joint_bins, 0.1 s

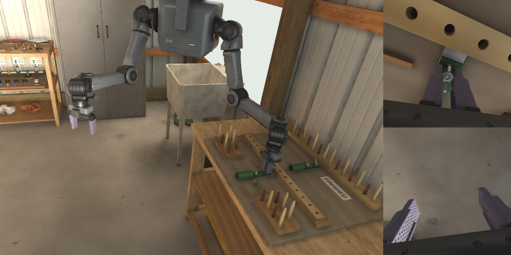R joints 33 -2 14 70 -38 -105 26, 595 -266 170, 0 0 -100, 0 100 0, 94. L joints 9 13 56 74 -56 -90 -41, 343 586 43, 0 0 -100, 65 76 0, 17. Torso joints 606. Base. Camera 1488 537 870, -82 -26 -50, -34 94 9

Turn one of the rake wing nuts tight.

128 128 128 128 128 128 128 255 128 133 126 122 111 132 102 0 128 128 128 128
